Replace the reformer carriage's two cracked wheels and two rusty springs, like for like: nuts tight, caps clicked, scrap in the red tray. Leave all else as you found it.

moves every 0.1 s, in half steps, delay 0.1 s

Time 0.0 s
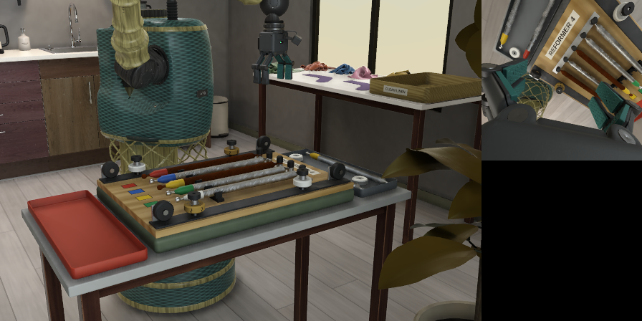C517 R524558648501600500438501422112e411460661

hold
R500494500
R500482500e500482500
R499466502e500464500
R501454503e500456500
R501448503e499456504
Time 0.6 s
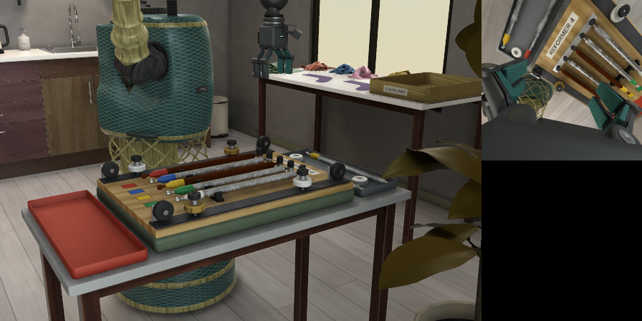C517 R524553648501600500438501422112e411456661

R500452500e499458502
R500458500e500460500
R500462500e500460500
R500462500e500460500
R499462502e501460498
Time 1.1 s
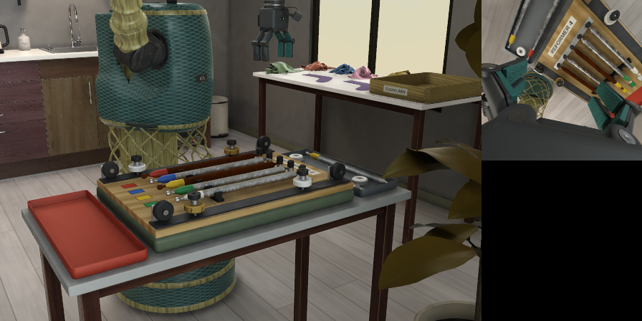C517 R524540647501600500438501422112e411445662

R499472502e503462497
R502488501e503480497
hold
R500500500
hold
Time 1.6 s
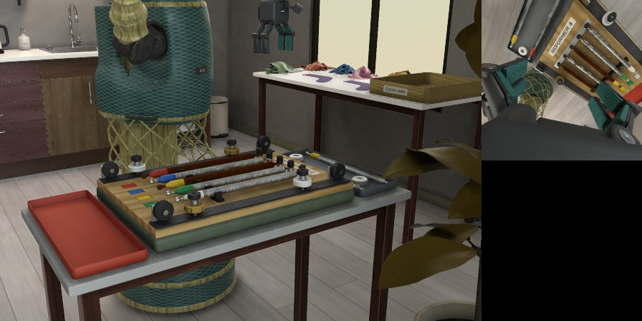C517 R524536647501600500438501422112e411438661

hold
B500500499
B503500489
B509500472
R499500497 B514499456
